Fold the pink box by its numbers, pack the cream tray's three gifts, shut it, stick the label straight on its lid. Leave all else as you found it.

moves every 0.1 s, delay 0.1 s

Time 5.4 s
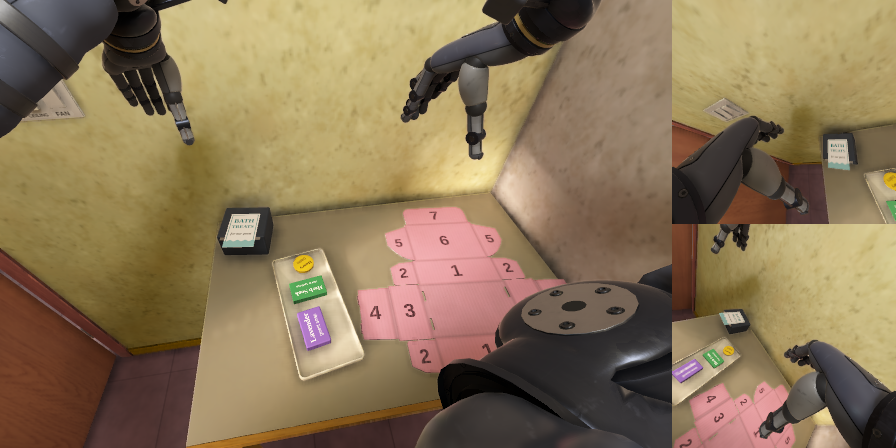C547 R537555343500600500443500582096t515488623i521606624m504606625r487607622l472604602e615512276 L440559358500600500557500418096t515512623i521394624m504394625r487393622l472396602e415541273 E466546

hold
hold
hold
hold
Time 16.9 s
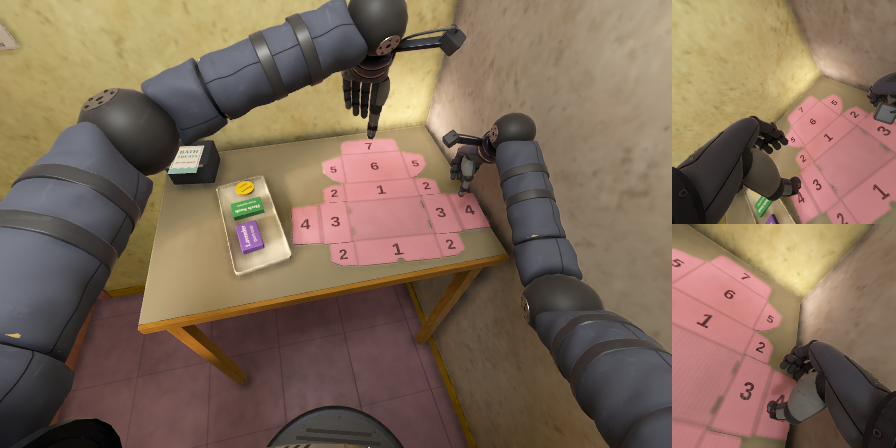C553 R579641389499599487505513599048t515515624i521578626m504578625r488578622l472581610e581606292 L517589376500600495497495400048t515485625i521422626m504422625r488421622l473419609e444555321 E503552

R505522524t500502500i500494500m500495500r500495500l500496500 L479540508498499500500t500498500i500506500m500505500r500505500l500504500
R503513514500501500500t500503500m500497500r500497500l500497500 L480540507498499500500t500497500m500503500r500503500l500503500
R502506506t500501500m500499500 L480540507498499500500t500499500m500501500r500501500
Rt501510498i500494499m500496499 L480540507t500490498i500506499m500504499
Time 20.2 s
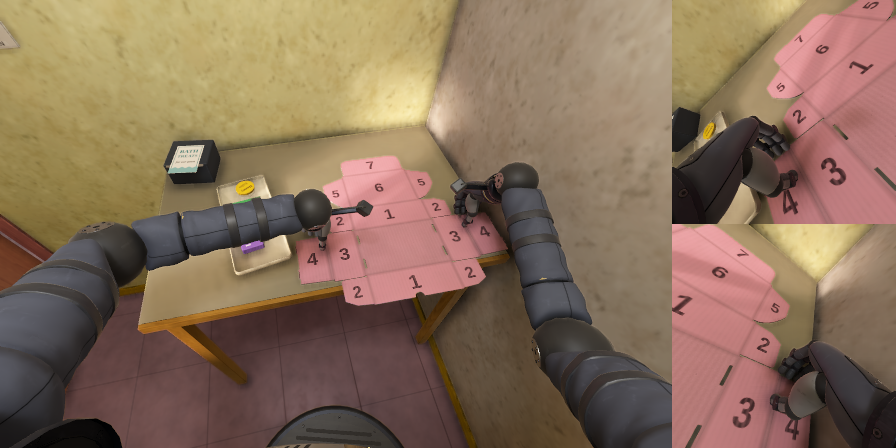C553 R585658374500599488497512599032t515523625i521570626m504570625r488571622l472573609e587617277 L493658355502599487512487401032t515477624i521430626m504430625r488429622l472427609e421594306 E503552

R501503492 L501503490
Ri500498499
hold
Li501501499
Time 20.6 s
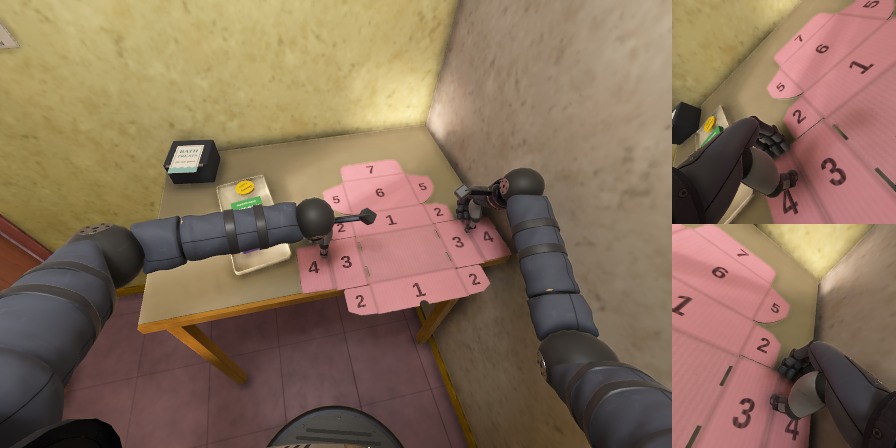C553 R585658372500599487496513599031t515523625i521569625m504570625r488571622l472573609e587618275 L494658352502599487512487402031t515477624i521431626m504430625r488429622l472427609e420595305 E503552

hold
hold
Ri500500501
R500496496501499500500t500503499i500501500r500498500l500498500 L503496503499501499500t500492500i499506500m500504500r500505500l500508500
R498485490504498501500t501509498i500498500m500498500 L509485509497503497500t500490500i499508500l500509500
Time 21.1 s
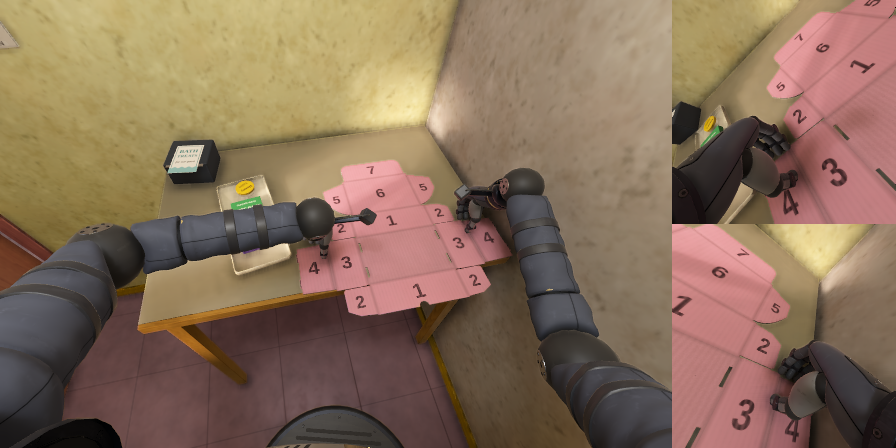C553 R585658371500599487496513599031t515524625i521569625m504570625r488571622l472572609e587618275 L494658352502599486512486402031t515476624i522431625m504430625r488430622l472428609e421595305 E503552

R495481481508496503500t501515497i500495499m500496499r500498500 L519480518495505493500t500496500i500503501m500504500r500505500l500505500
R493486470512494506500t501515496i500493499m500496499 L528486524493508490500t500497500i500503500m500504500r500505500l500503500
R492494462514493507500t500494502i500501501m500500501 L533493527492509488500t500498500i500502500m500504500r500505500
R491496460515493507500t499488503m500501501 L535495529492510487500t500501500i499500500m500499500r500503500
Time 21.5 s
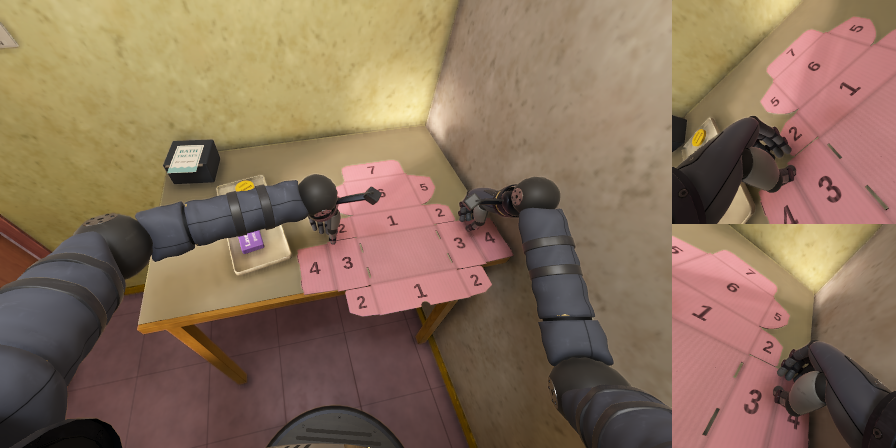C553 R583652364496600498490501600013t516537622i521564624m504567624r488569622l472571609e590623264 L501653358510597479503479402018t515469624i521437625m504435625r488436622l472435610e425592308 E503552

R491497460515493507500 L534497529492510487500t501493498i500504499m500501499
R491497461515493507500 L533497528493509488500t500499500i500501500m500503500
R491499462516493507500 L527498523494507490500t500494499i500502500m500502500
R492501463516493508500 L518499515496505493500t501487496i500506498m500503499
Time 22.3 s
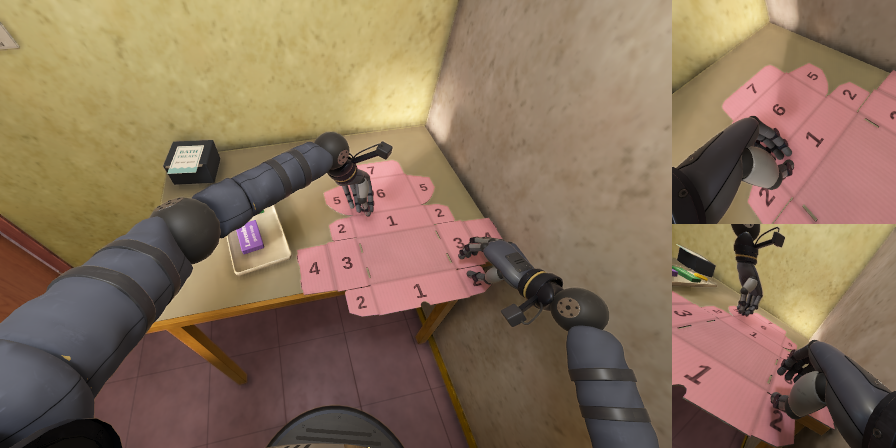C553 R575651332470586541474451583027t515526625i521567626m504568625r488568622l472571609e594625212 L522651374527588460477466409011t515465624i521440625m504439625r488439622l472437610e448590313 E503552

R495507471515493507500e481500472 Lt500501500
R494507472515493507500
R493507474516492507500
R493507479516492507500
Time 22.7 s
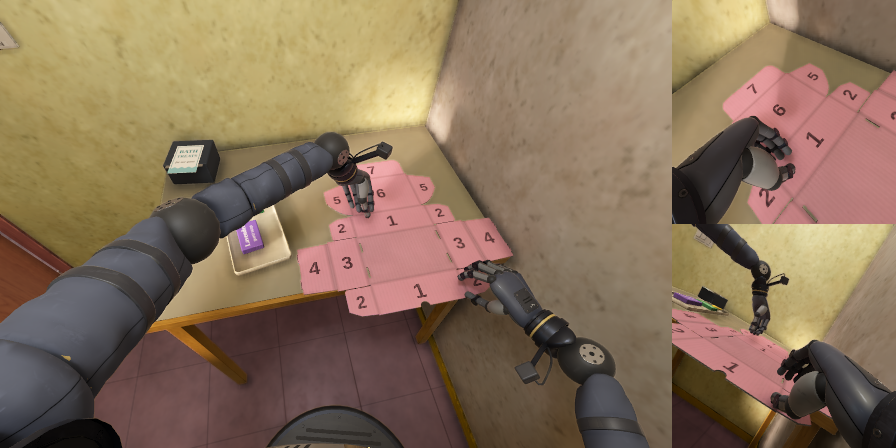C553 R572654320457571555472431567027t515526625i521567626m504568625r488568622l472571609e583626202 L522650374527588460477466409013t515467624i521439625m504439625r488439622l472437610e448590313 E503552

R494509485516493507500
R494511491516493507500e486508513
R494512495516493507500e498507518
R495513496516493507500e502507522
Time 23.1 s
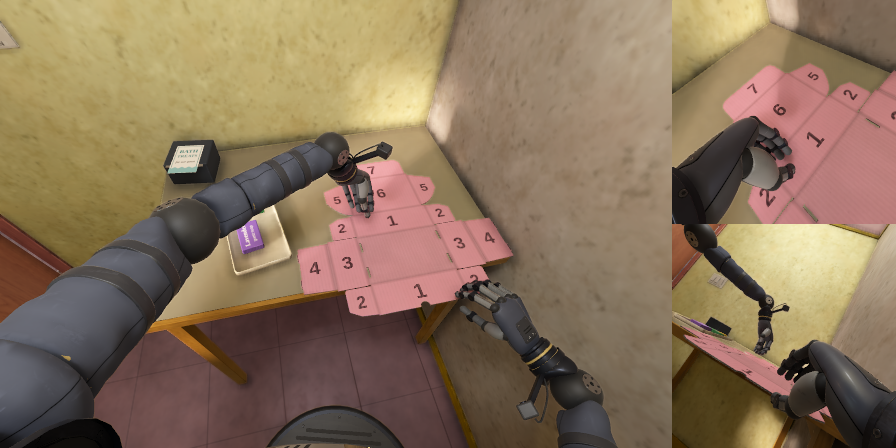C553 R569657314444551566475414545027t515526625i521567626m504568625r488568622l472571609e576630207 L522651374527588461477466409013t515467624i521439625m504439625r488439622l472437610e448590313 E503552

R495513496515493507500
R494513496515493507500
R495511497513494506500
R497508498509496504500
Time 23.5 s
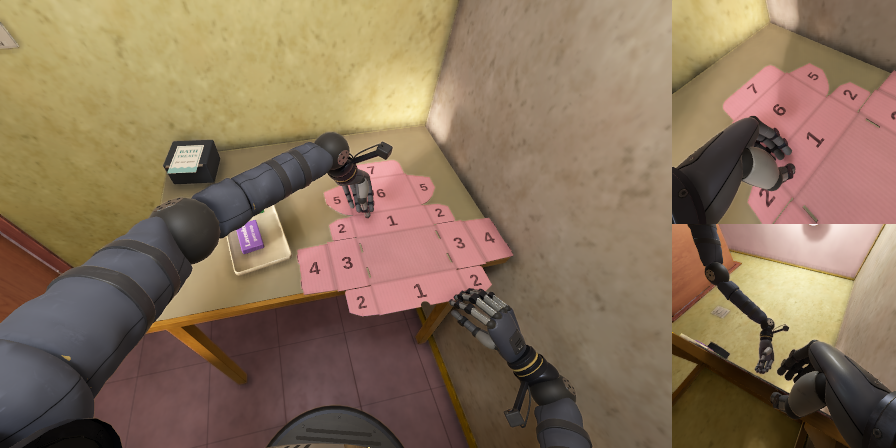C553 R567661313435531569481405525027t515526625i521567626m504568625r488568622l472571609e575632215 L522651374527588461477466409013t515467624i521439625m504439625r488439622l472437610e448590313 E503552

R498504499505497502500
R498501499502499501500
hold
hold
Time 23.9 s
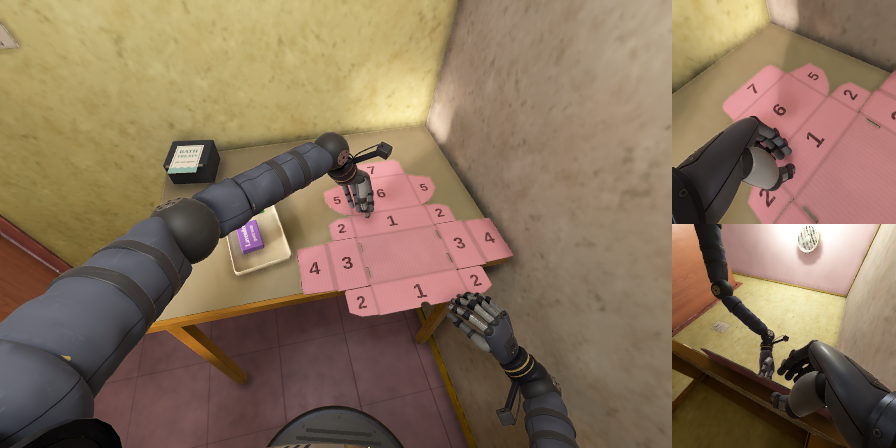C553 R565663312431521569484402515027t515526625i521567626m504568625r488568622l472571609e575633221 L522651374527588461477466409013t515467624i521439625m504439625r488439622l472437610e448590312 E503552

hold
R492500509t500506500i500494500m500495500r500495500l500495500 L501509500
R484500518 L502517499
R481500520t500506500i500494500m500495500r500495500l500494500 L501517499
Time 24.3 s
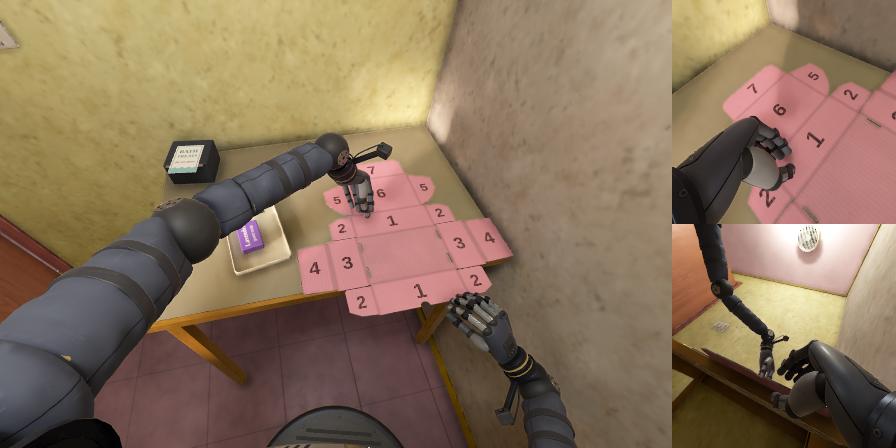C553 R563663315431522569484402515021t515529625i521564626m504565626r488566622l472568610e574634224 L522653374528588460477466409013t515467624i521439625m504439625r488439622l472437610e449591312 E503552

R482500518t501504499i500497499m500499499r500496500 L500512500
R483500516t501510497i500494498m500497499r500498500 L500508500
R485500514t500501500i500500499m500499500 L500507499
R489500511t500498501i500502501 L499506498
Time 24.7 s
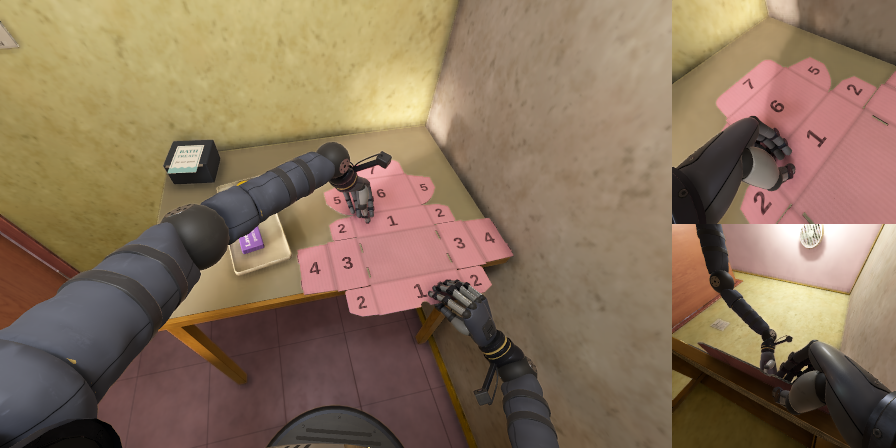C553 R555663322431522569484402515007t516537623i521558624m504561625r488561622l472563609e570635229 L522657375528588461477467409012t515467624i521439625m504439625r488442620l472437610e452592312 E503552

R493500508 L499506498r499496502
R497500504 Lr499495502
Rt500499500 Lr499494503
R500500501 Lr499493503
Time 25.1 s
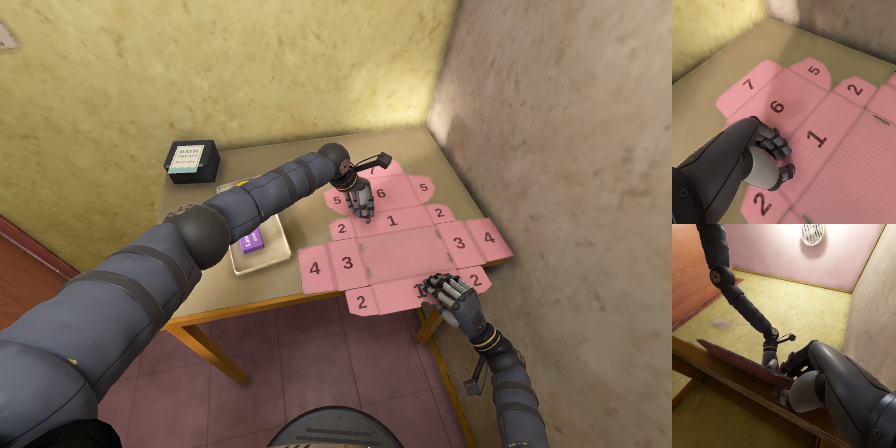C553 R553663325431522569484402515012t515534624i521561626m504561625r488561622l472563609e569635230 L522657375527588461477467408012t515467624i521439625m504440625r488442620l472437610e452592312 E503552

Rt500505500i500494500m500495500r500495500l500494500
Rt500505500 Lr499492503
Rt500505500i500493499m500495500r500494500l501494500 Lm499499501r499491504
Rt500504500i500498499m500495500r500494500l501494500
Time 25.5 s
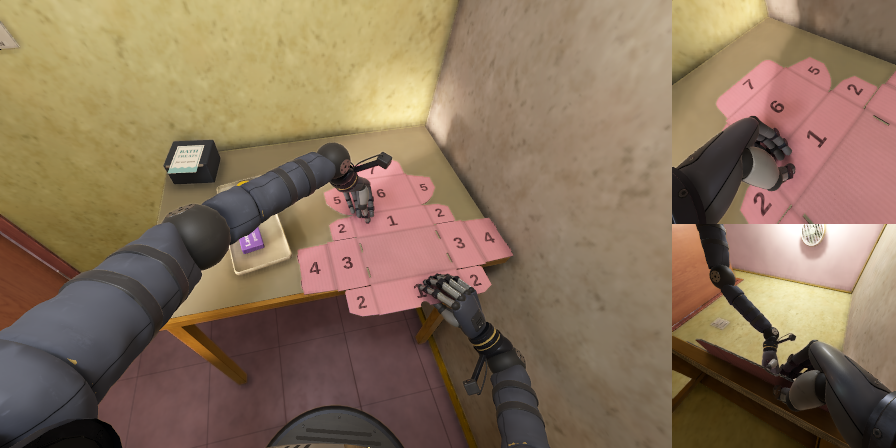C553 R553663325431522569484402515004t515538624i521556626m504557626r488556622l472557610e569635231 L522657375527588461477467408012t515467624i521439625m504440625r488442620l472437610e452592312 E503552

Rt500504500m500500499r500495500 Lr498490504
Rt500500499i500498499m500499499r500499499l500496499 Lm500499500
Rt501513495i499491497m500496498r500496498 Lr498489504
Rt503526488i499484494m500492497r501494498 Lm500498500
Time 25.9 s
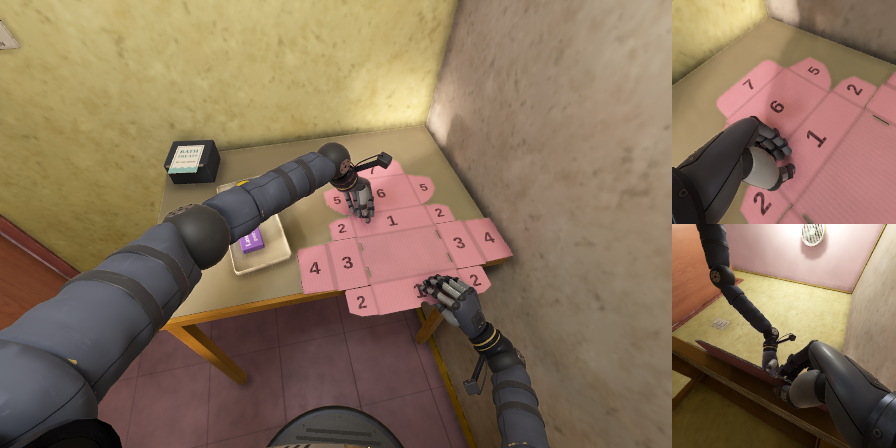C553 R553662325431522569484402515002t515539624i521556625m504556625r487555622l473552609e569635231 L523657375527588461477467408012t515467624i521439625m504440625r488442621l472437610e452592312 E503552

Rt504533482i498480491m501490495r501494497 Lm500499500r499488504
Rr501493497 Lm501500500
Rl500499500 Lr499487504
Rm500491496r501494497 Lm500501500
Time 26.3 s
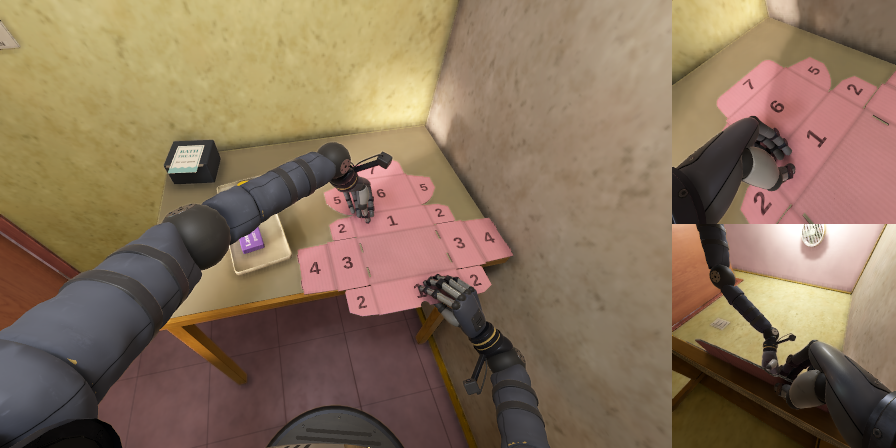C553 R553662326431521569484402514000t516541623i523554625m505554625r487554622l473552609e569635231 L523657375527588461478467408013t515467624i521439625m504439625r488441621l472437610e452592312 E503552

Lr498486504
hold
Lr498485505
R500494501495499499500e505499489
R500480504487499497500e510497473 Lr498485505
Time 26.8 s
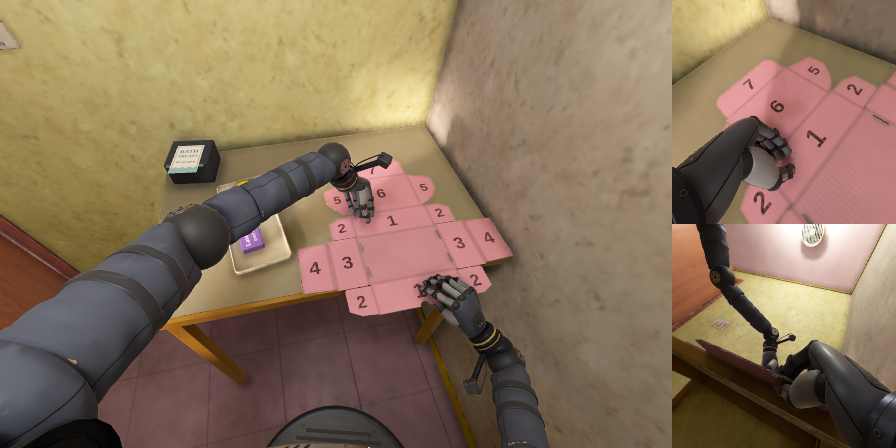C553 R553661326431524568483403517000t516541624i523554625m504554625r487553621l472551609e570635229 L523657375527588461478467408012t515467624i521439625m504440625r488441621l472437610e452592312 E503552

R499469507482500496500e517494467 Lr498484505
R498466509481501496500e522492473
R497467513481501497500e527491483 Lr498484504
R497469516481501497500 Lr498484504
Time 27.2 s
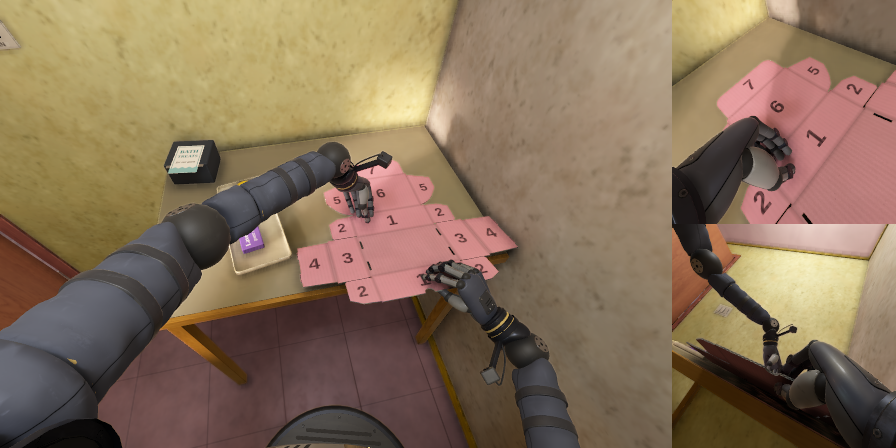C553 R552649329432545558478412542000t516541623i523554625m504553625r487552621l473551609e579632218 L522656376527588462478467408012t515467624i521439625m504440625r487440621l472437610e451592312 E503552

R496471519481500496500 Lr498483504
R495473522481500496500
R494475525481501496500i497481491r501497499l500499500
R494477527481501496500
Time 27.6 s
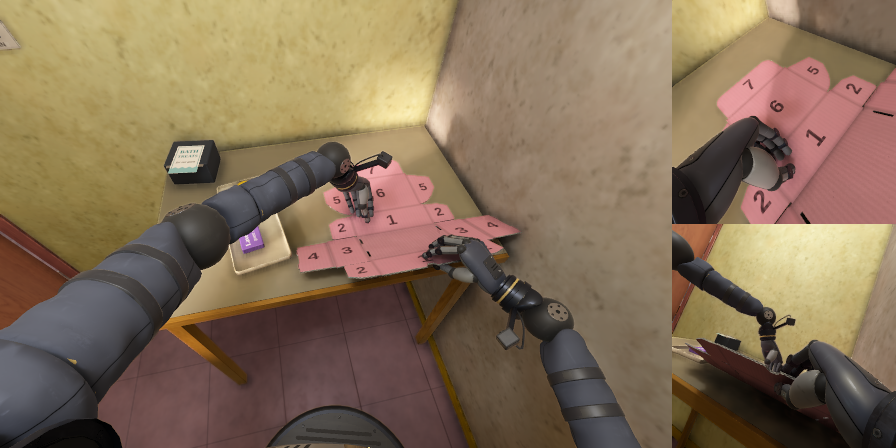C553 R551637335436564543473429565000t516541623i522554625m504553624r488552621l473551609e601624224 L522656376527588462478467408012t515467624i521439625m504440625r487439621l472437610e451592313 E503552

R494479528481500496500 Lr499484504
R494482529480500496500
R494485531480501496500
R494488532480501496500
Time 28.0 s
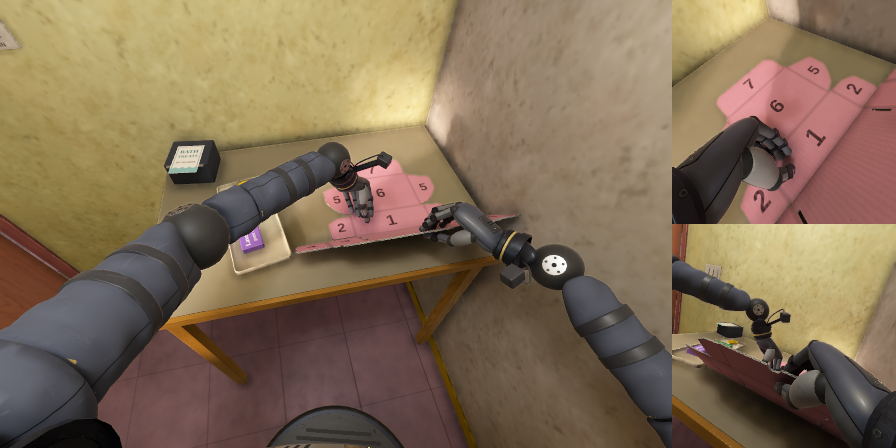C553 R549628344439575525470448580000t516542623i520554625m504553625r488552621l473550609e616612238 L522656376527588462478467408012t515467624i521439625m504440625r488439621l472437610e451592312 E503552

R495492533480501495500
R501502503499500500500 L501502502500500500500
R501502504 Lr498484505
hold
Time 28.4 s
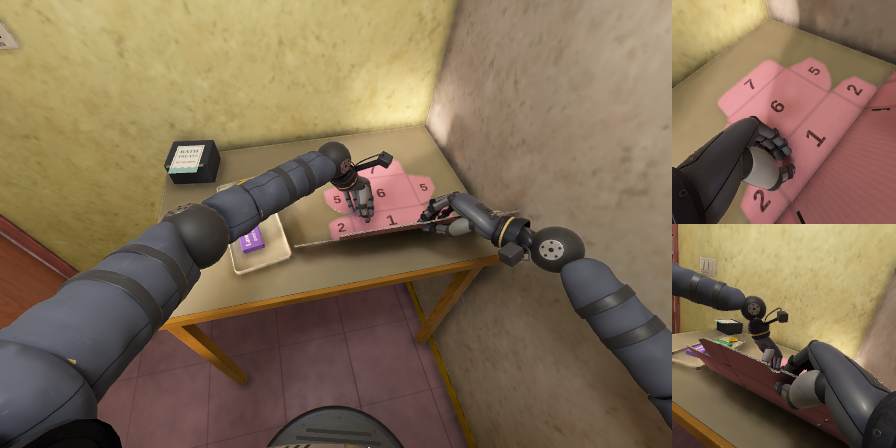C553 R548626345439576522470453583000t516542623i520554625m504553625r488552621l473550609e618609244 L523655376527589462478468408012t515467624i521439625m504440625r487435623l472437610e451591312 E503552

L499505501r499489503
L499505501499500500500
Re496504499 Lr499490502
R501503503500500500500e486514497 Lr498491502
Re476523495 Lr498491502
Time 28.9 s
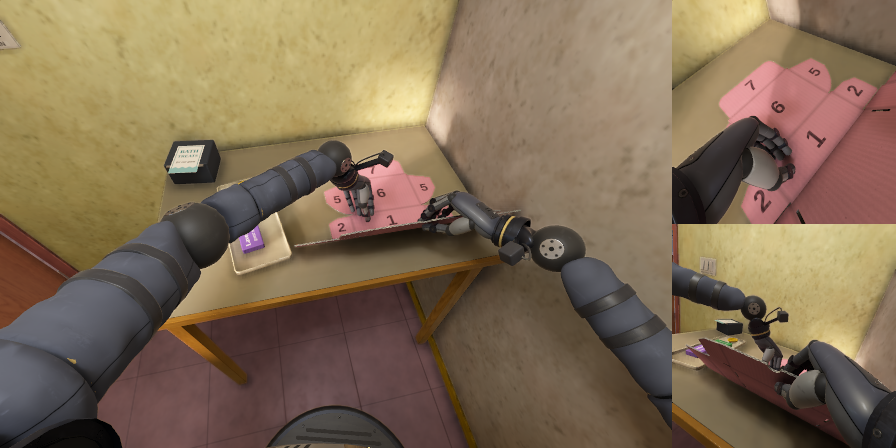C553 R548626345439576522470453583000t516542623i520554625m504553625r488552621l473550609e616612243 L522656376526589462478467408012t515467624i521439625m504440625r487436623l472437610e451591312 E503552

Re471526496 Lr499492502
Re469525498
Re466524499 Lr499493502
Rt503530484i499479490m501491495e465522500 Lr499494501
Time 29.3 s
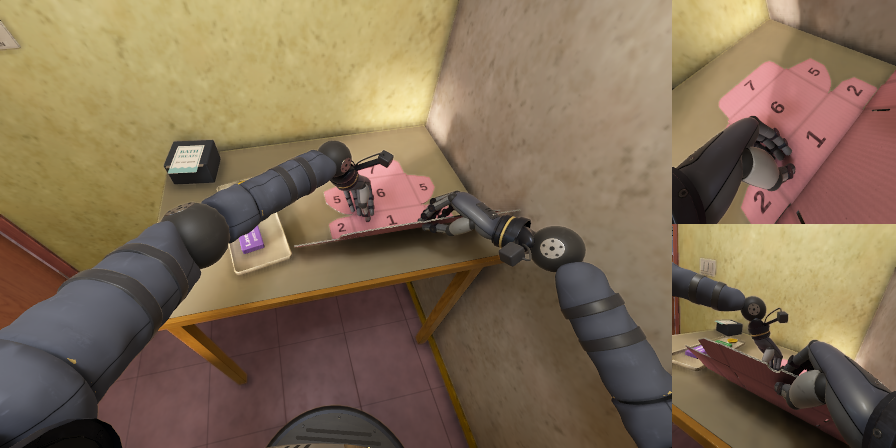C553 R548626345439576522470452582000t516542623i520554625m504553625r488552621l473550609e603622242 L522656376527589462478467408012t515467624i521439625m504440625r487436623l472437610e451591312 E503552

Re476514501
Lr499494501
Lr499495501
hold
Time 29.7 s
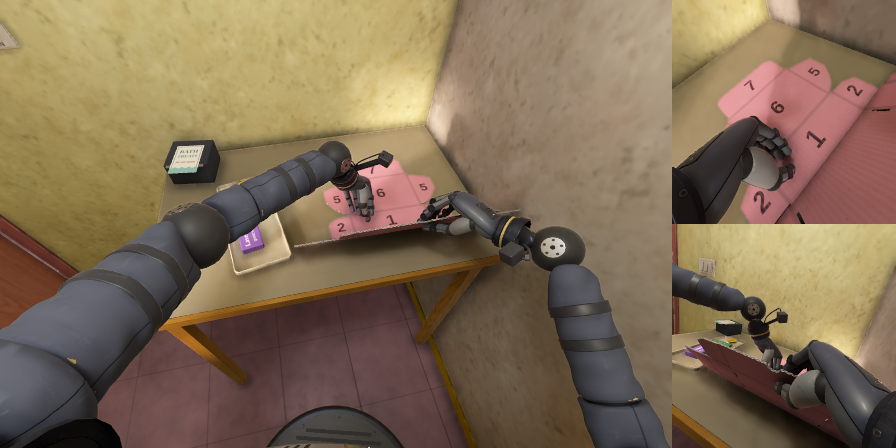C553 R548626345439576522470452583000t516542623i523554625m505553624r488552621l473550609e597626241 L522656376527589462478467408012t515467624i521439625m504440625r487436622l472437610e451591312 E503552

Lr499496502
R499502503498500499500 L498504500r500497502
R497499514492500498500 L498508499498500499500
R495496526485500496500 L498512498497500499500r500497501
R493496533481500495500 L499514497r499497501
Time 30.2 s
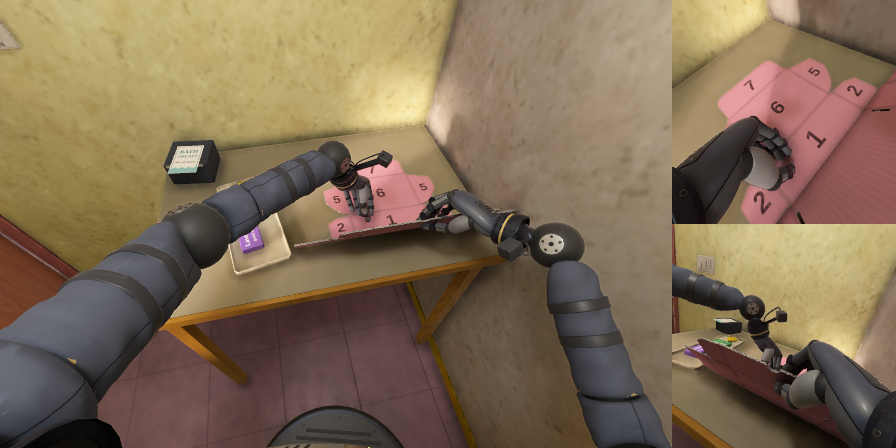C553 R547625349440578517470459586000t517542623i523554625m505553624r488552621l473550609e598623251 L522656376527588462478467408012t515467624i521439625m504440625r488437622l472437610e452591312 E503552

R493498535480500495500 L499514497r499497502
R493500535480500495500 L498513497497500500500
R493501534480500495500
R495503525484500496500 L498512496r498494504
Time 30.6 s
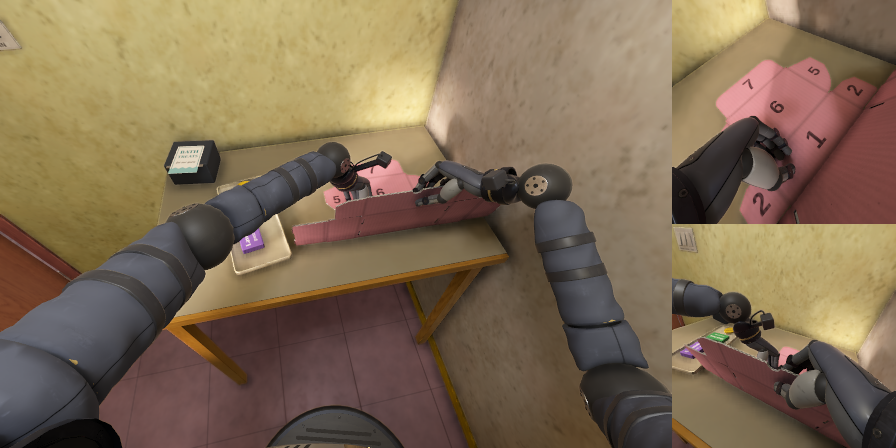C553 R545621362445583495468485594000t517542623i523554625m505553624r488551621l473550609e596614274 L522657377527588461477467408012t515467624i521439625m504440625r488441620l472437610e453591312 E503552

R497505513490500497500 Lm500499500r498493504
R501509491499500499500 Lr498492504
R505513471507500501500 L497511495r498491504
R508517460511499502500e511524447 L495507495r498490505
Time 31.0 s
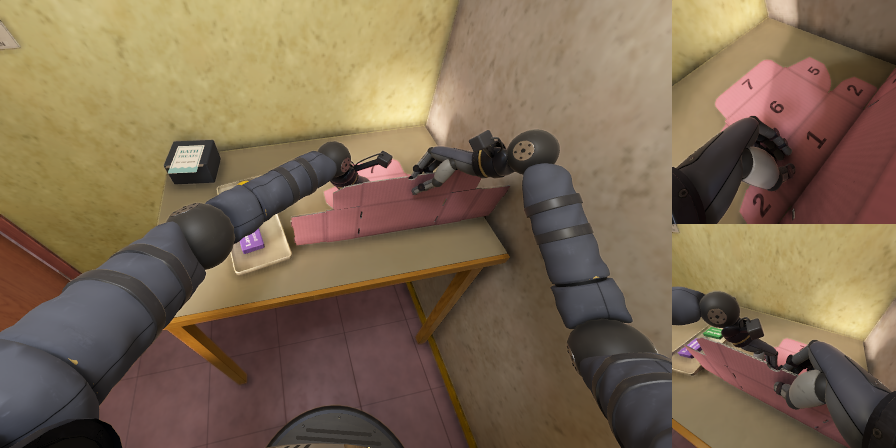C553 R545621364447584487469495595000t517542623i523554625m505553624r488551621l473550609e596613276 L523657376527588461477467409012t515467624i521439625m504440625r488442620l472437610e453591312 E503552

R508521459512499502500e509523442 L491501495t500504500i500496500m500496500r498486504l500496500
R507523465510500501500e506517446 L482492497498498498500t500506500i500494500m500494500r498486503l500494500
R506523472508500501500e503512453 L472483501498495495500r499486502
R505523476507500501500t502532483i497482491m500492496l501499500e499509459 L465480507499491491500r500493500
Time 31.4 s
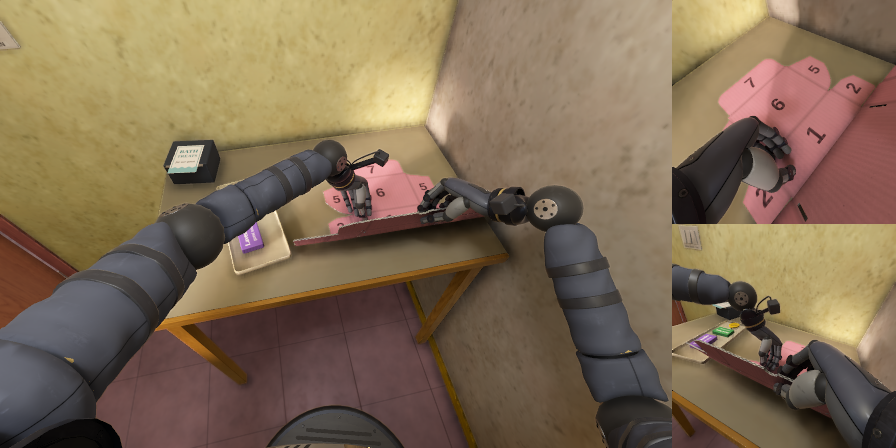C553 R548626348444583502469477592000t516540624i523553625m505553624r488553621l472550609e600621253 L519654375528588461478466409019t515470624i521436625m504436625r486431624l472433610e447592312 E503552

R505523477507499501500 L460484509499488488500r501504498
R505525479507499502500 L457488510499487487500r501508498
R506527481506500502500 L458490512500486487500r501507498
R505530481506500501500 L462492511499486487500
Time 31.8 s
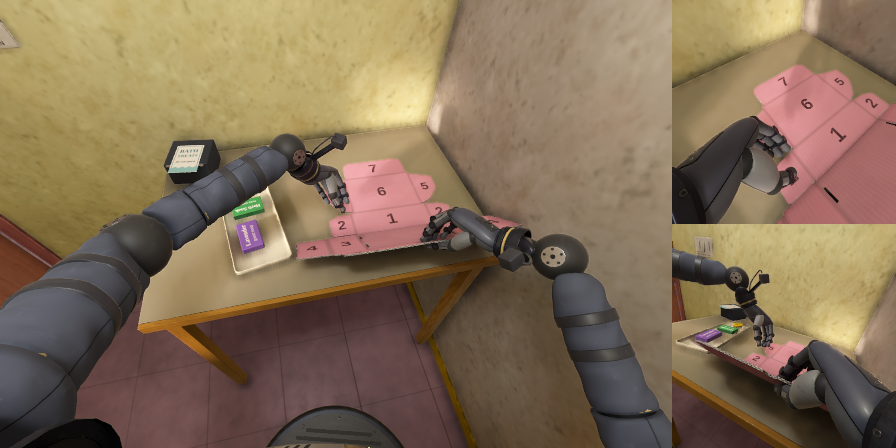C553 R550635337442580514470463588000t515540624i520553625m505554625r488553622l472550609e600625232 L501646379550580467489468406024t515473624i521433625m504433625r487431622l472431610e424595306 E503552

R505533480508499501500 L467494509497486488500t500501500r500502499l500501500
R505537476509498502500 L477498506494487489500t501496500i500502500m500501500r500501500e483502491
R504539473510497503500 L486501503491487490500t500499500i500501500e490502494
R503534477508497502500 L492504501489486492500t501496500i500502500
